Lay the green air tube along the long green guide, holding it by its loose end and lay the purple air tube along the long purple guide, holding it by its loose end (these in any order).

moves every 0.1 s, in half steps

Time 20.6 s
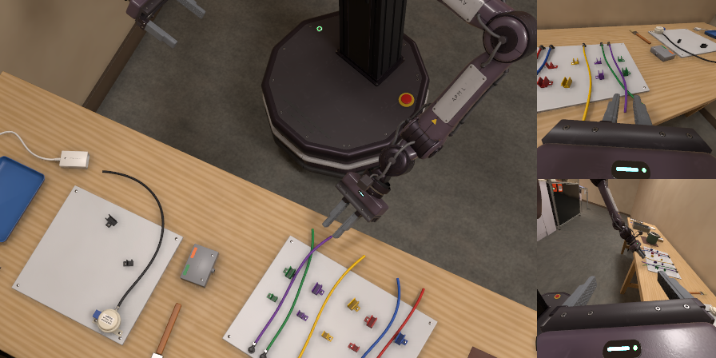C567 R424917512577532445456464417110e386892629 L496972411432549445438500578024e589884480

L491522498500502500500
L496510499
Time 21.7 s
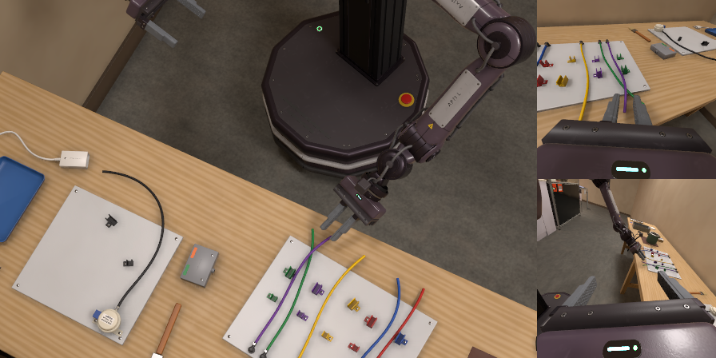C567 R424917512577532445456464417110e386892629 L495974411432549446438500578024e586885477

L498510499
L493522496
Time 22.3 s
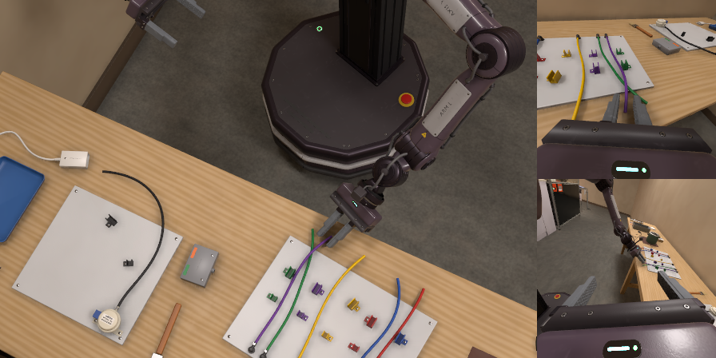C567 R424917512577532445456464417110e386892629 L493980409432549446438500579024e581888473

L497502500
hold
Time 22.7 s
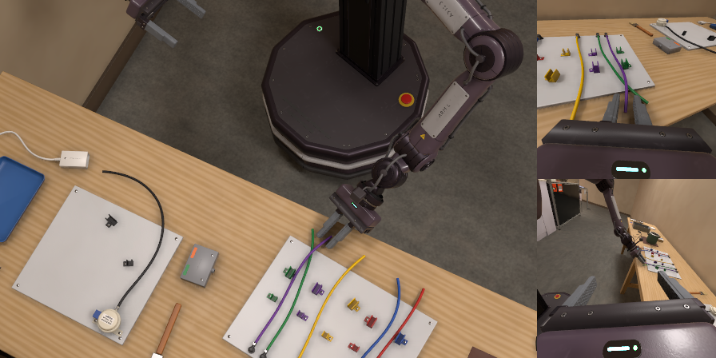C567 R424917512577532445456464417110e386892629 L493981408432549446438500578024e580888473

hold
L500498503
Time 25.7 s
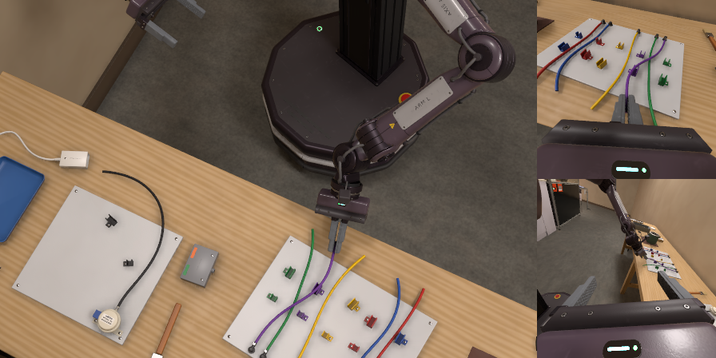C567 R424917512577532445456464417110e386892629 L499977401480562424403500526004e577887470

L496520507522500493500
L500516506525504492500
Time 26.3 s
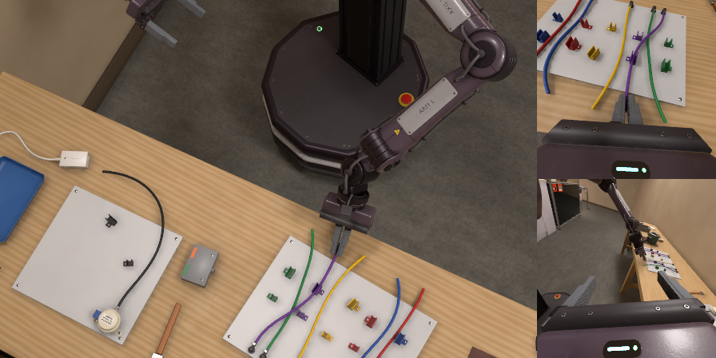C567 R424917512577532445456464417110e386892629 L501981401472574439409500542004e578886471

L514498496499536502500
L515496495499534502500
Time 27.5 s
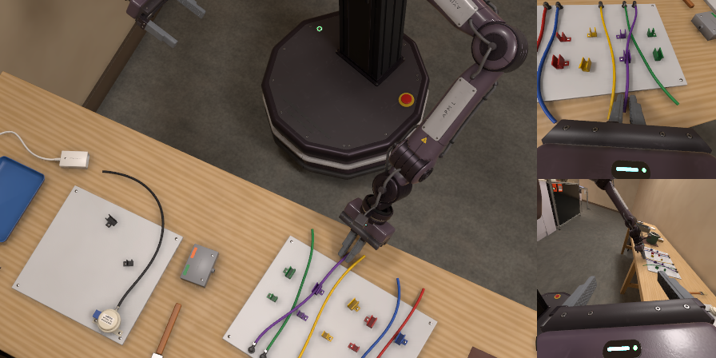C567 R424917512577532445456464417110e386892629 L504981399453574452429500571015e583885474

hold
L502494504
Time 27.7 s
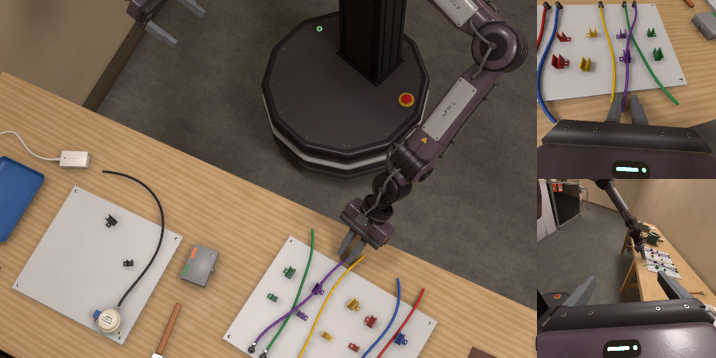C567 R424917512577532445456464417110e386892629 L505981399453574452429500571015e583885474

L507482511
L511470518499498502500
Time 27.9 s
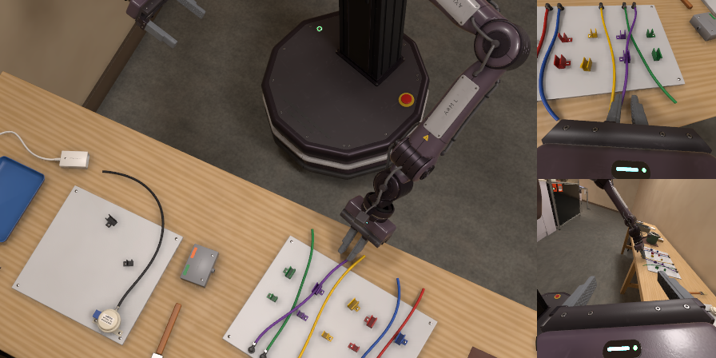C567 R424917512577532445456464417110e386892629 L505979400453574452429500570015e584884475

L503468524496486502500
L491474526492476503508
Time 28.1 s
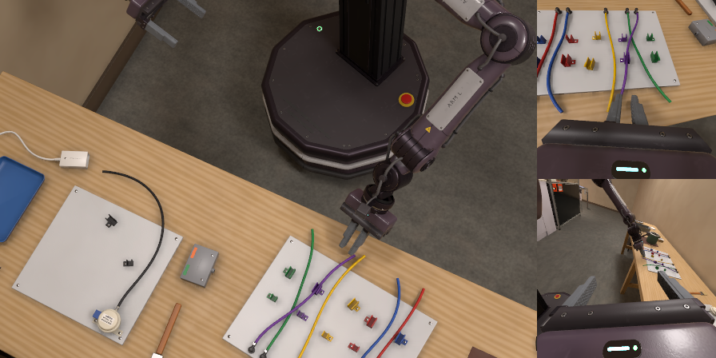C567 R424917512577532445456464417110e386892629 L505975403455572447424501565015e587883478

L476484525489470504500
L469496521489468504500
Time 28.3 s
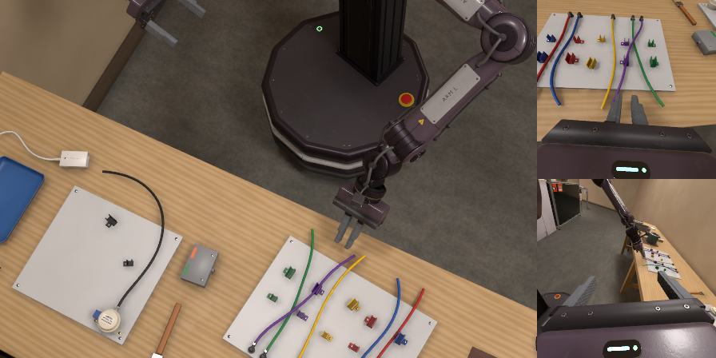C567 R424917512577532445456464417110e386892629 L502974405461569439417502556018e587883478

L466500518489468504500
L469500518488466505500
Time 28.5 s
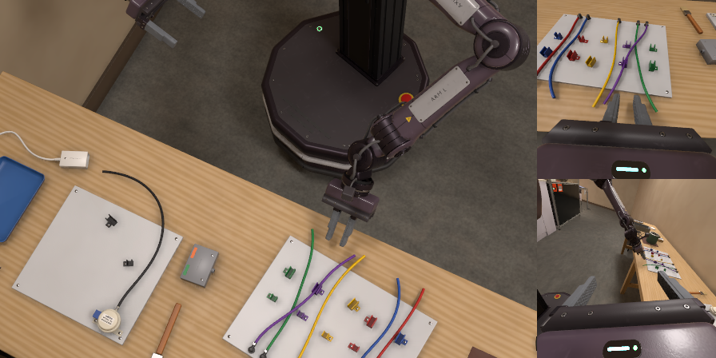C567 R424917512577532445456464417110e386892629 L500975406466567434412503548023e584885475

L469498521488466505500e454516468
L472498521489466504500e446512464
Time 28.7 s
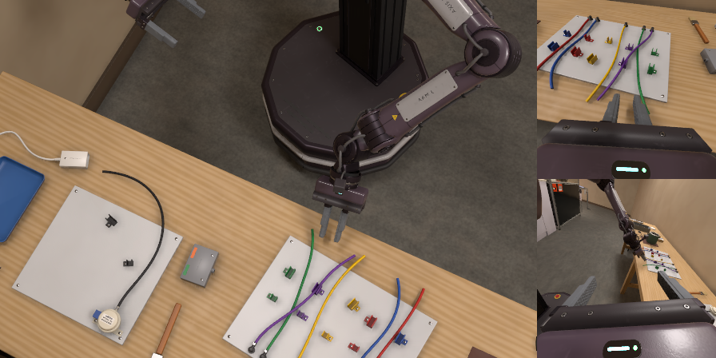C567 R424917512577532445456464417110e386892629 L495975409476563426406503533023e580886472

L470496519488468505500
L472498518489468504500
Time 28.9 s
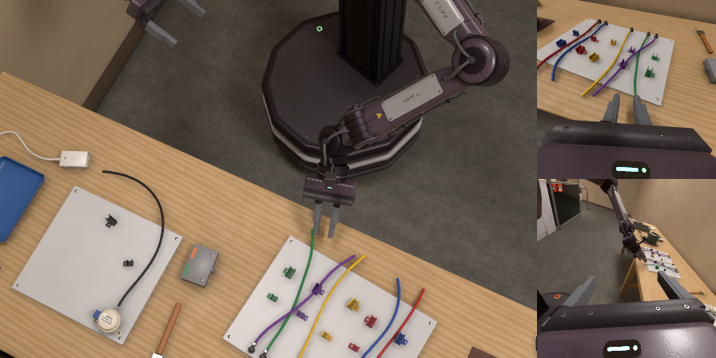C567 R424917512577532445456464417110e386892629 L492975411484559421402502521023e574888469

L474498518492472503500
L479498516492476503500
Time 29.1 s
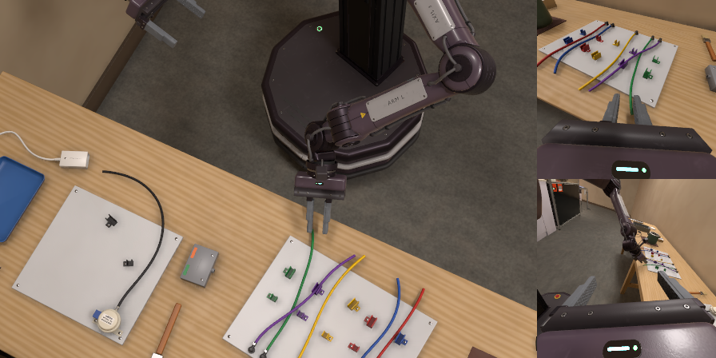C567 R424917512577532445456464417110e386892629 L489975412492556418401501511023e568890466

L485498511493482502500
L489498509496486502500
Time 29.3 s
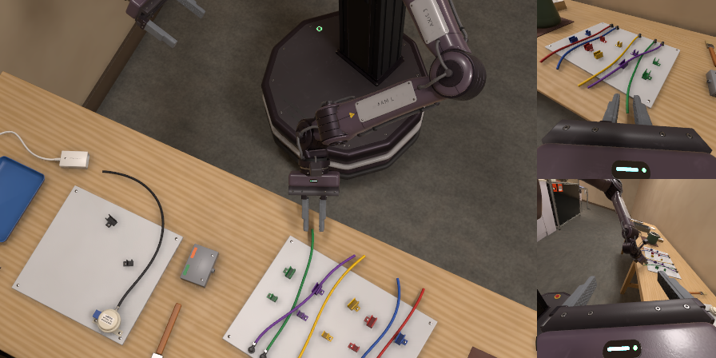C567 R424917512577532445456464417110e386892629 L488974413496554416400500505023e563893465

hold
L500500503
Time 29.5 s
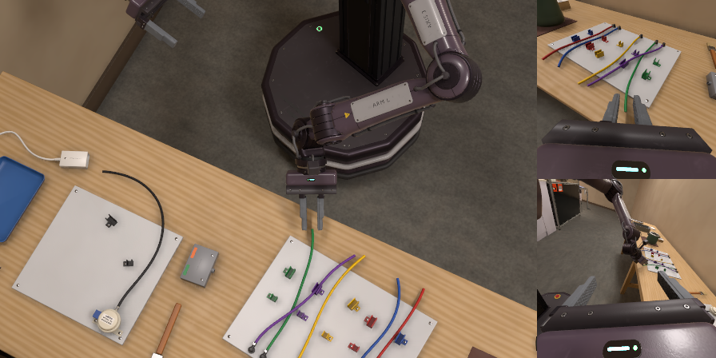C567 R424917512577532445456464417110e386892629 L487975414498554416400500502023e562895464

hold
hold
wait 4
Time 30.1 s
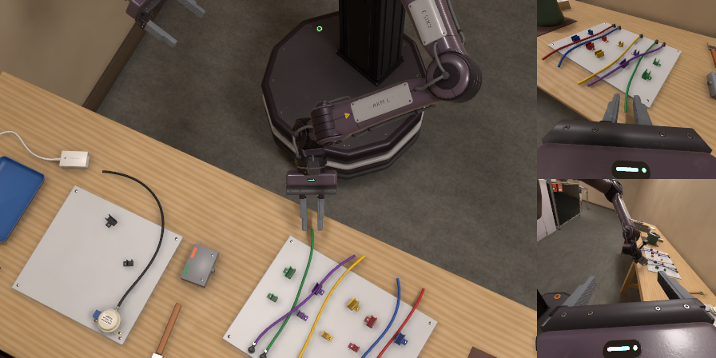C567 R424917512577532445456464417110e386892629 L487975414498554416400500502023e562895464

L500510497497498500500
L501522493
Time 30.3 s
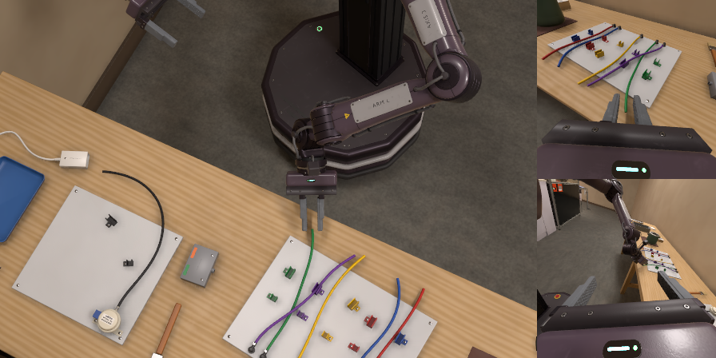C567 R424917512577532445456464417110e386892629 L487976413499553415400500502023e561896464

L501526490
L501522490
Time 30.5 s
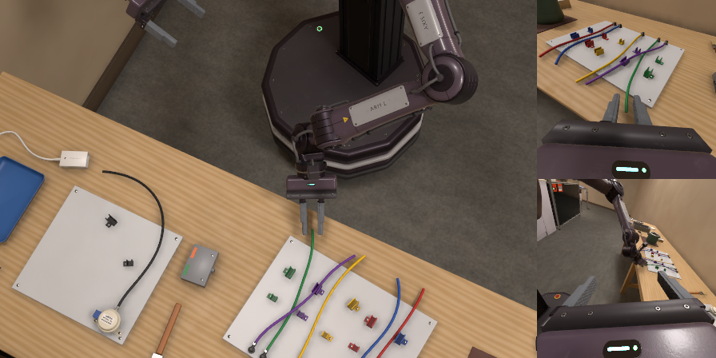C567 R424917512577532445456464417110e386892629 L487979412499553415400500501023e559896464

L500518494500498500500
L500512497
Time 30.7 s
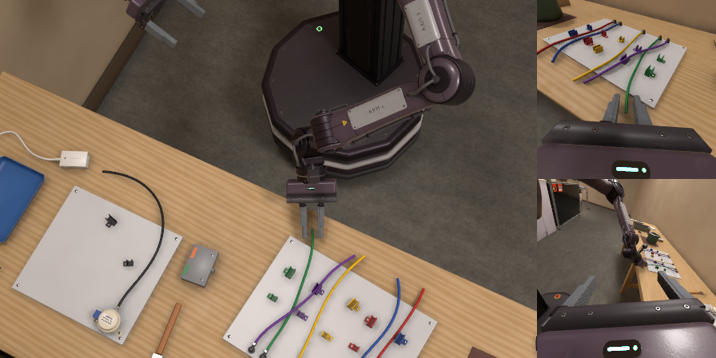C567 R424917512577532445456464417110e386892629 L487981411499553415400500501023e558897463

hold
hold
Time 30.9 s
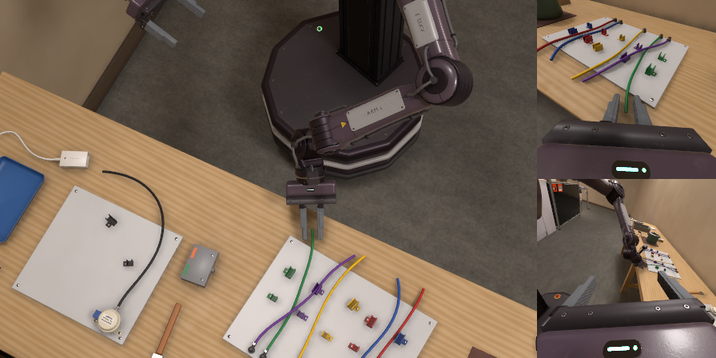C567 R424917512577532445456464417110e386892629 L487982411500553415400500501023e557897463

hold
L502498501500500500476
hold
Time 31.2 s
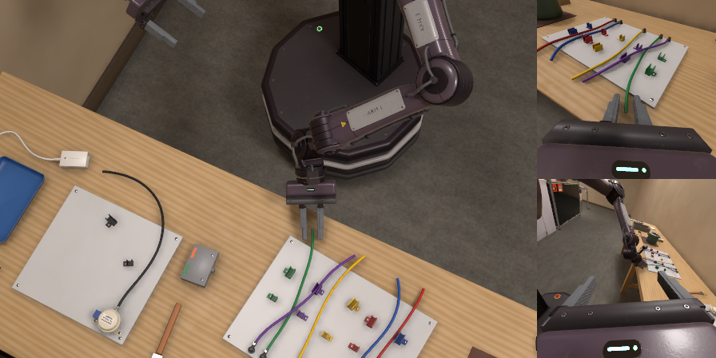C567 R424917512577532445456464417110e386892629 L487982411500553415400500501023e557897463

hold
hold
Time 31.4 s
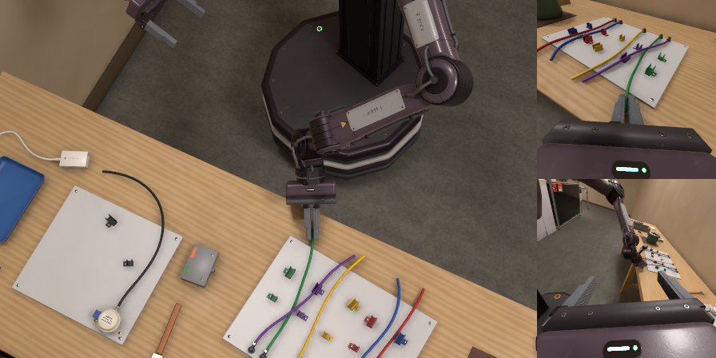C567 R424917512577532445456464417110e386892629 L487982411500553415400500501005e557897463

hold
hold
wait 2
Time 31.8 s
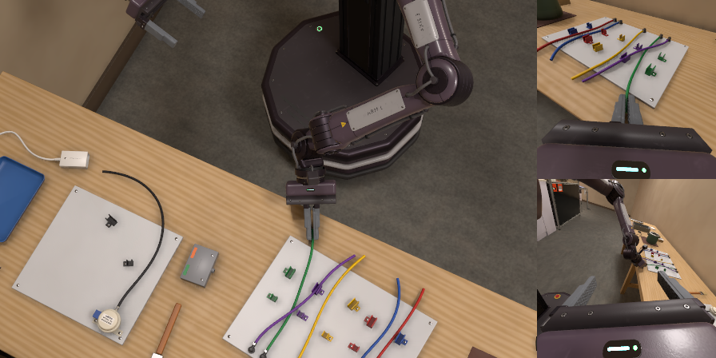C567 R424917512577532445456464417110e386892629 L487982411500553415400500501004e557897463

L506480500500510500500
L508462497500518500500
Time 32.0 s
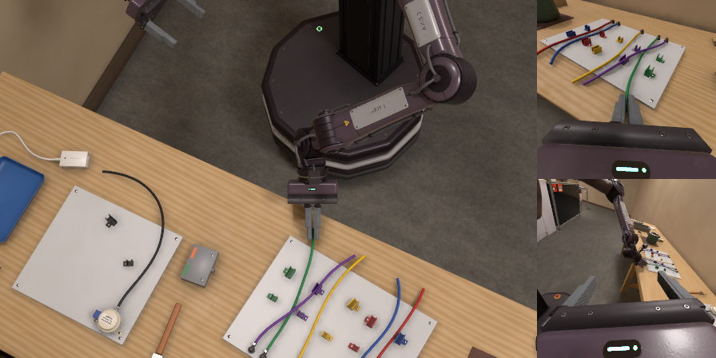C567 R424917512577532445456464417110e386892629 L488979410496553415400501505004e559895463

L504452495500526500500
L496454499500534500500
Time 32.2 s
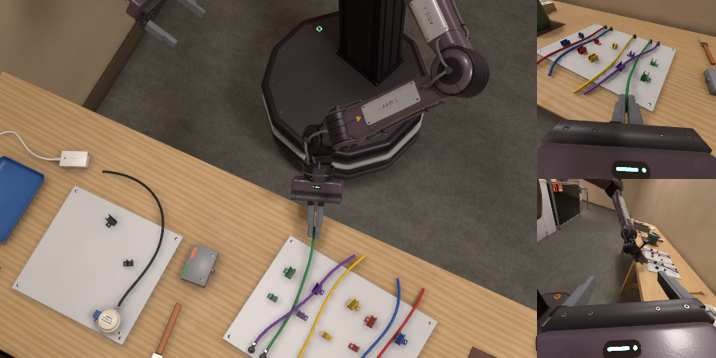C567 R424917512577532445456464417110e386892629 L488974410487553417401501516004e564890464

L489462501499536502500
L485474503499536502500
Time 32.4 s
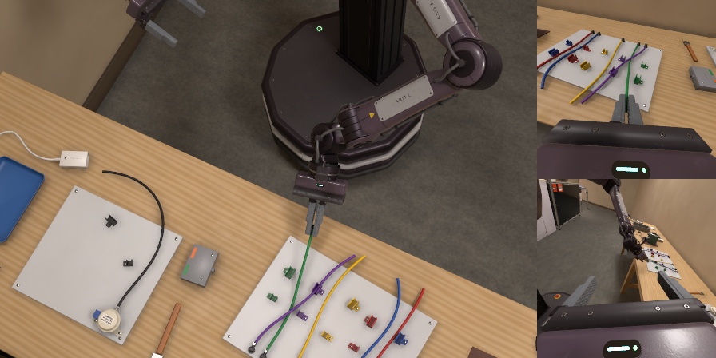C567 R424917512577532445456464417110e386892629 L486971410475553419404500529004e570886466

L483486504499536502500
L485494505499538502500
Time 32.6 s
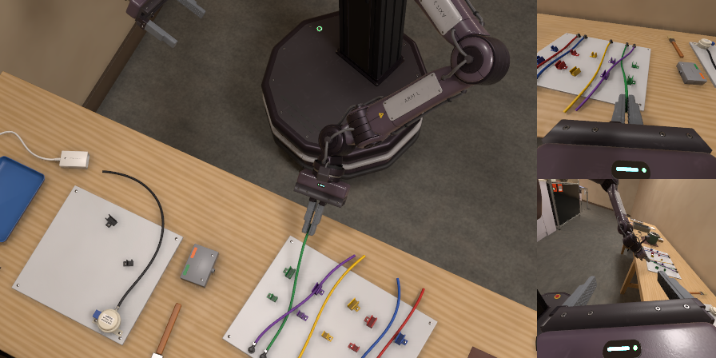C567 R424917512577532445456464417110e386892629 L484970410464553423409500542004e573885468

L488498508500538500500
L492502509500536500500
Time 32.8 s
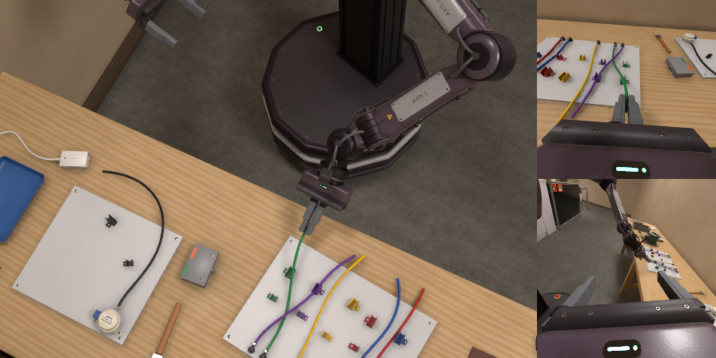C567 R424917512577532445456464417110e386892629 L483970411453553429416500555004e576885470

L498504506500536500500e521504515
L504502498499536502500
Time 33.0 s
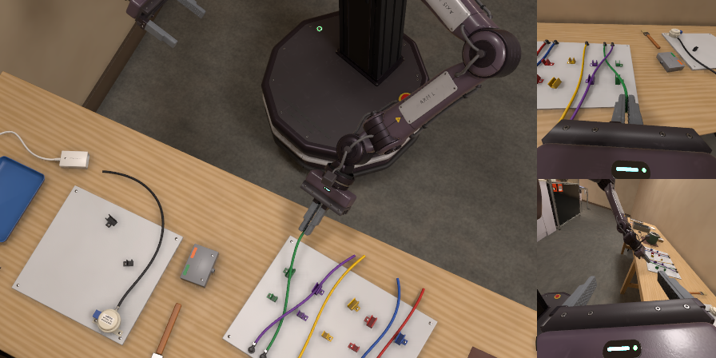C567 R424917512577532445456464417110e386892629 L482970411446553434423500563004e579885472

L513496490499534502500
L520490486500530500500
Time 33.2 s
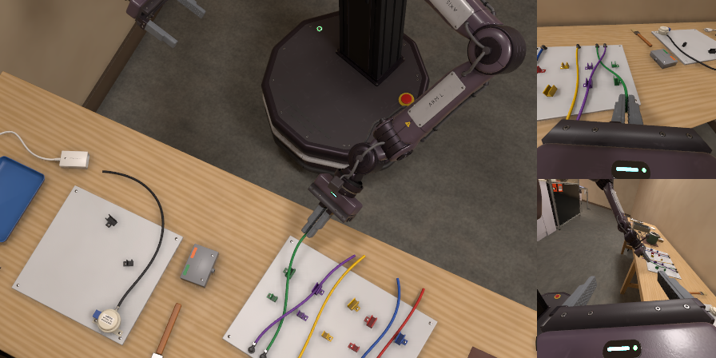C567 R424917512577532445456464417110e386892629 L484970409436552443434500575004e582885473

L521488484500522500500
L515490489502516501500
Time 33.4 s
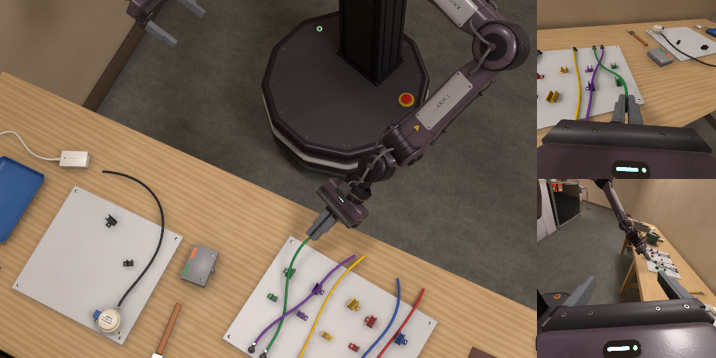C567 R424917512577532445456464417110e386892629 L487969407432552448439500580004e584885475

L508494494
L503498500500502500500
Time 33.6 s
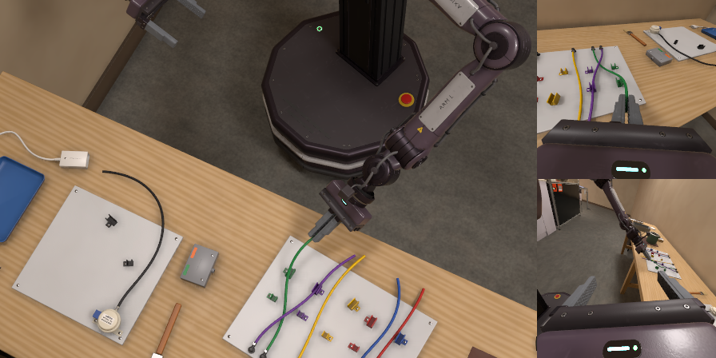C567 R424917512577532445456464417110e386892629 L487969407431552450441500581004e584884475

L500498503
hold
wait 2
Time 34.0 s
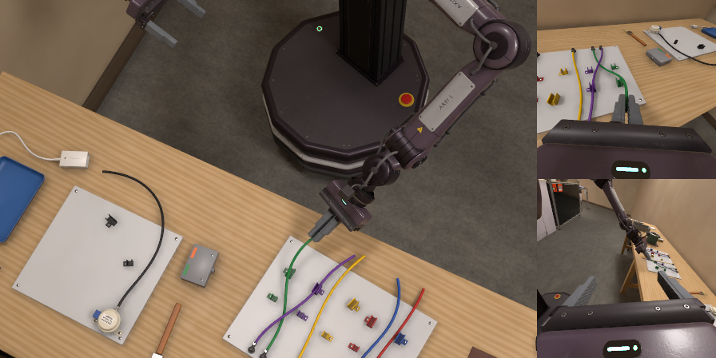C567 R424917512577532445456464417110e386892629 L487969407431552450441500581004e584884475

L504508501502500494500
L507518501508500488500
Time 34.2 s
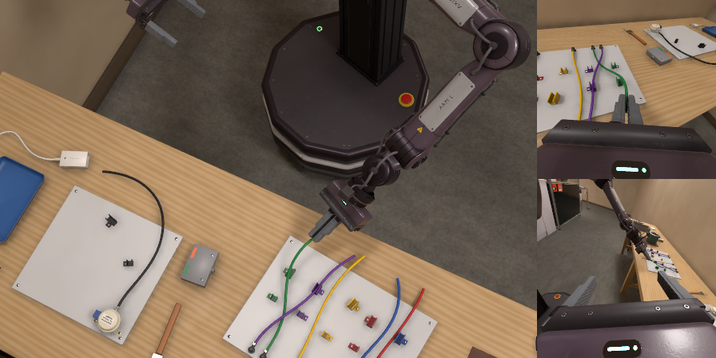C567 R424917512577532445456464417110e386892629 L488970407432554451441500581004e584884475

L507522504511500484500
L506524505515500479500
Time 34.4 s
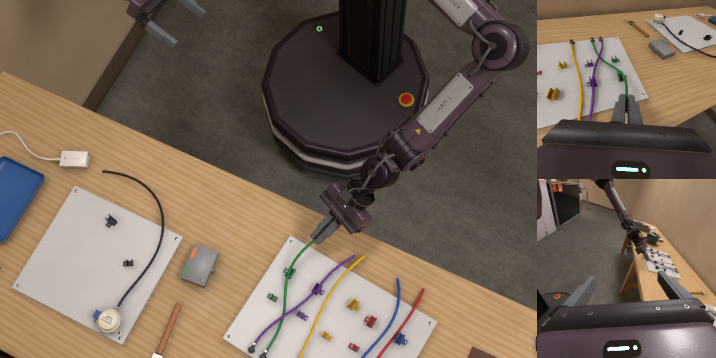C567 R424917512577532445456464417110e386892629 L489973407435560453441500581004e583884474

L506522505513500482500
L506520505508500488500
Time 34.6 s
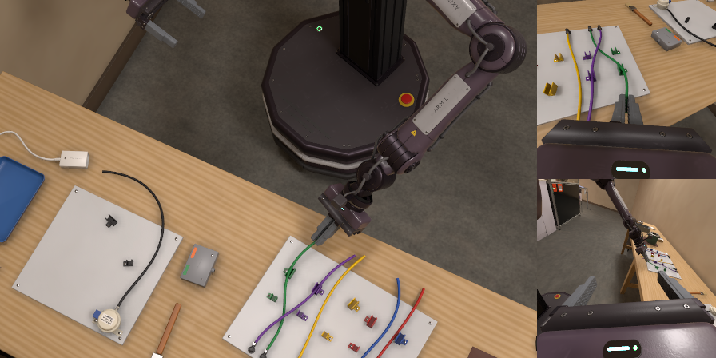C567 R424917512577532445456464417110e386892629 L489975407439566456441500581004e582884473

L503520505505498491500
L502520504504496495500
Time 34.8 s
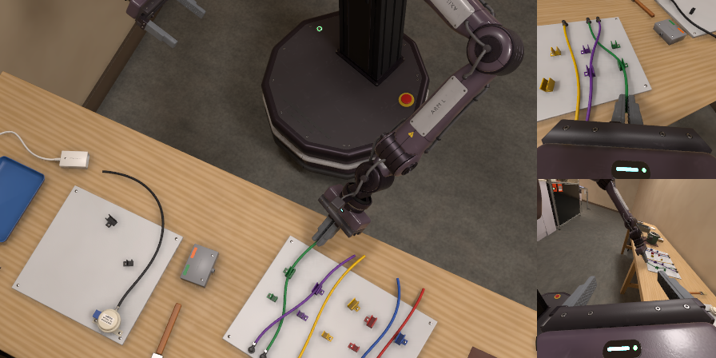C567 R424917512577532445456464417110e386892629 L489978407442570458441500581004e580884472

L499516507503488497500
L495512509501478498500
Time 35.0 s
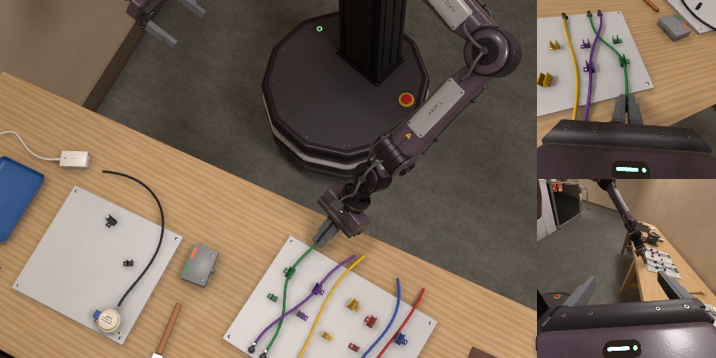C567 R424917512577532445456464417110e386892629 L490980408445571456438500578004e579885472

L491504511498470499500
L488500514498466499500
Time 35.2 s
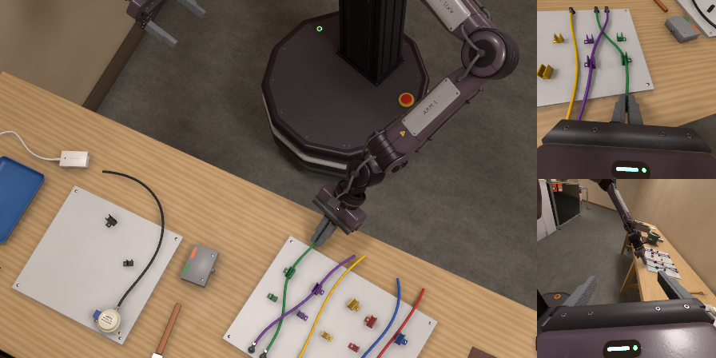C567 R424917512577532445456464417110e386892629 L489981409450571451429500571004e578885471

L488498514500464500500
L488498511500466500500
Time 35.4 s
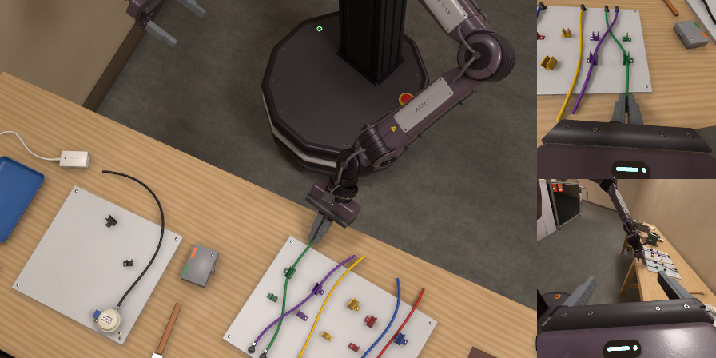C567 R424917512577532445456464417110e386892629 L487981410458571444420500560004e576886470

L485498511500466500500
L487498510500464500500
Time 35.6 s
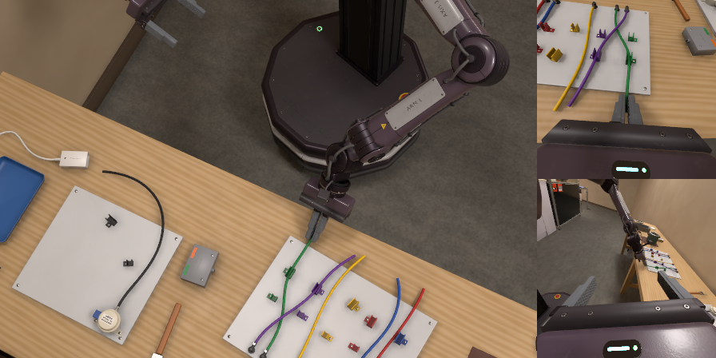C567 R424917512577532445456464417110e386892629 L486981411465571439413500550004e573887468

L487498510500466500500
L489498509500470497500
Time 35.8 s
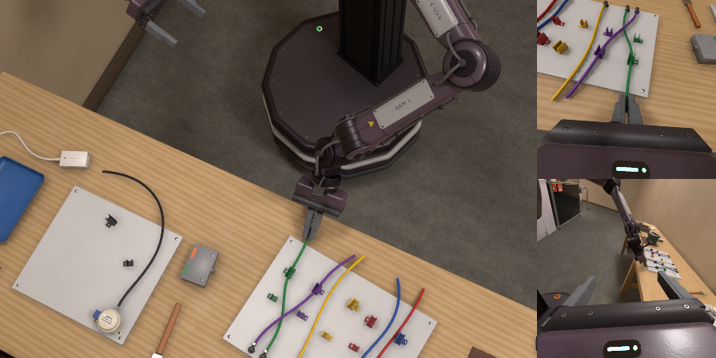C567 R424917512577532445456464417110e386892629 L484981412473571435407499538004e568888466

L495496506500482497500
L497496503500494500500
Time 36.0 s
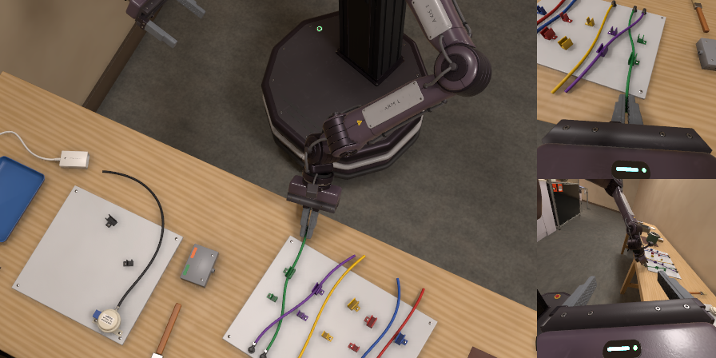C567 R424917512577532445456464417110e386892629 L483981412479572433405501531004e565888464

hold
hold
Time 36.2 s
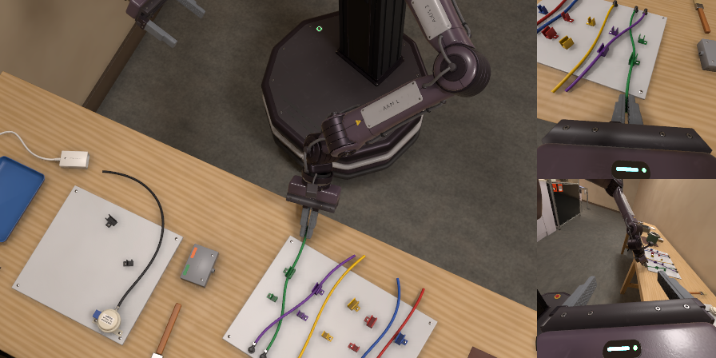C567 R424917512577532445456464417110e386892629 L483981412479572433405500530004e565888464

L502498501500500500511
hold
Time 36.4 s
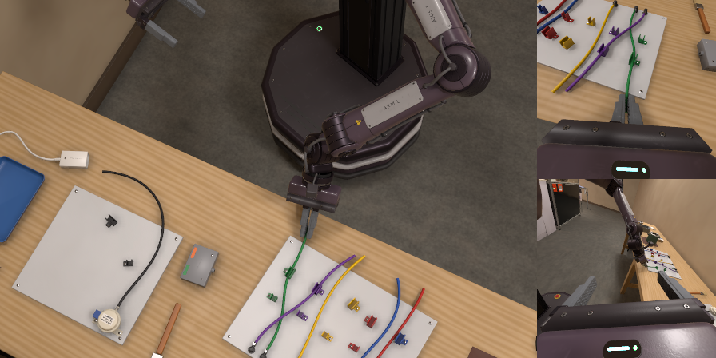C567 R424917512577532445456464417110e386892629 L483981412479572433405500530004e565888464

L500498503
hold
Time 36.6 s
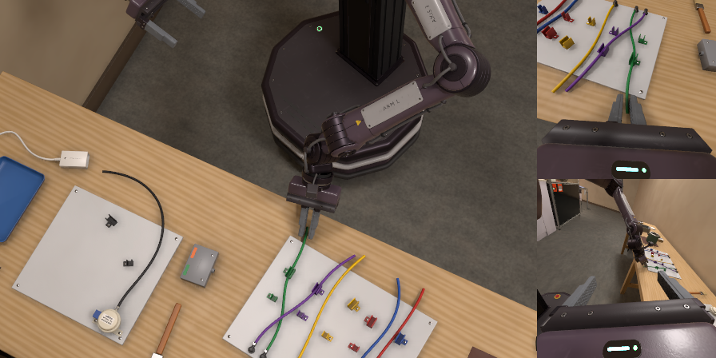C567 R424917512577532445456464417110e386892629 L483981412479572433405500530016e565888464

L502496504
L505484512e501488498
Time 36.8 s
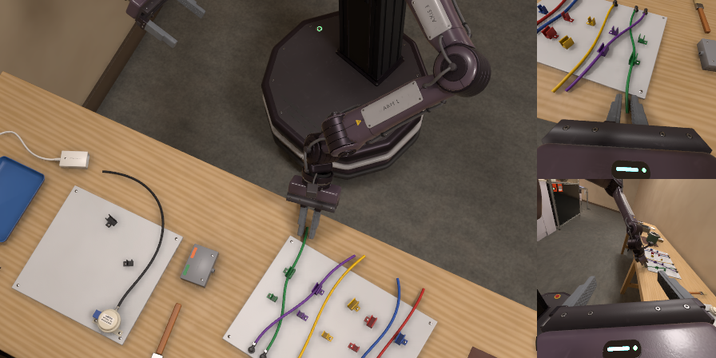C567 R424917512577532445456464417110e386892629 L483981412479572433405500530015e565888464

L507466522499502502500e513484506
L510444532493504502500
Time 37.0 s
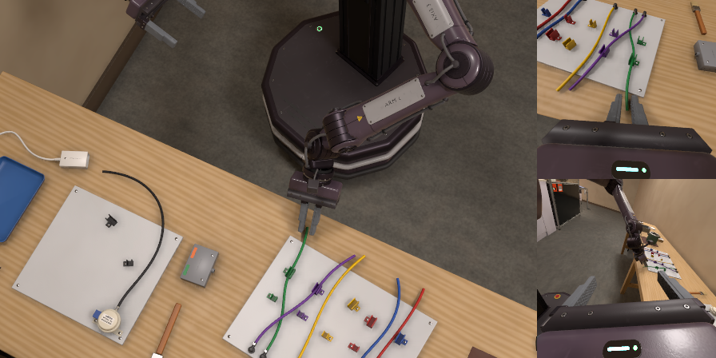C567 R424917512577532445456464417110e386892629 L484977414478571433405500531015e567886465

L513430537488508505534
L513428534485512505500
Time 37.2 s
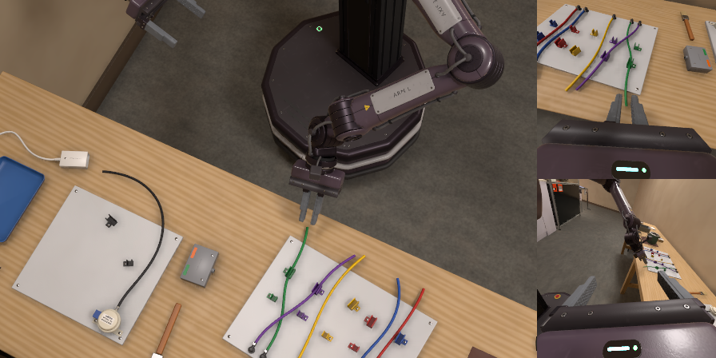C567 R424917512577532445456464417110e386892629 L485970418475568431406500533015e573885468

L511434528485512505500
L507448519485510505500
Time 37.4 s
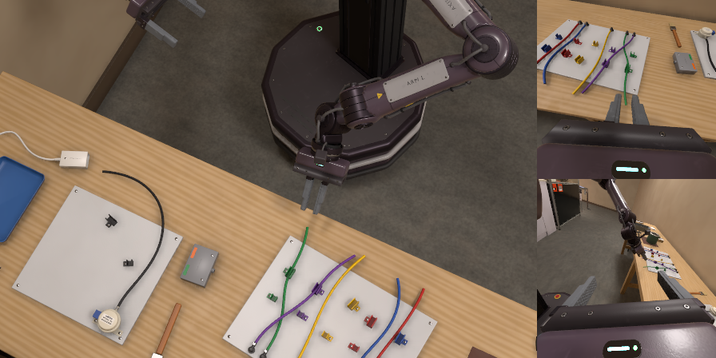C567 R424917512577532445456464417110e386892629 L486962422471563428407500538025e580884472

L504462514489508504500
L503480508
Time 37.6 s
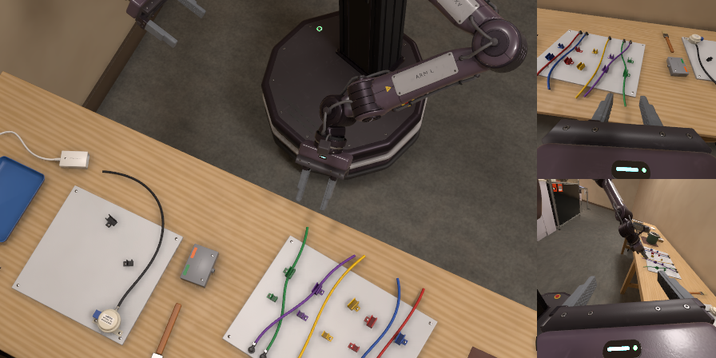C567 R424917512577532445456464417110e386892629 L487958423468560427409500541049e583883475

L500492503
L500498503499500502500
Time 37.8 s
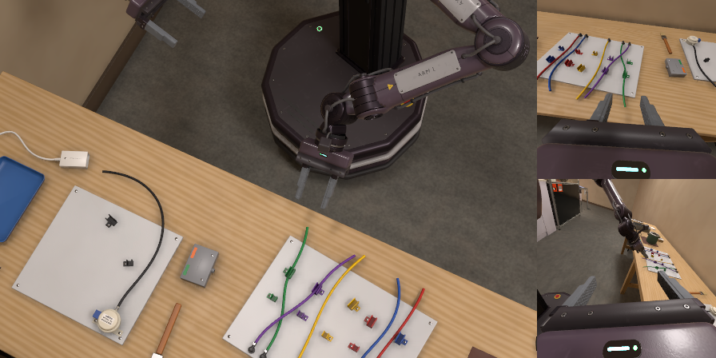C567 R424917512577532445456464417110e386892629 L487957423467559426409500541049e584883475

hold
hold
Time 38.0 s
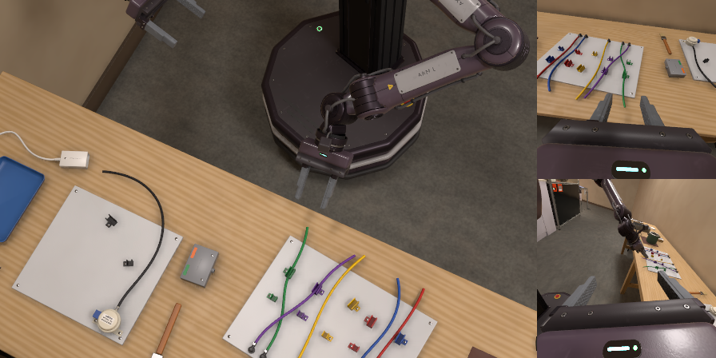C567 R424917512577532445456464417110e386892629 L487957423467559426409500541049e584883475

hold
hold
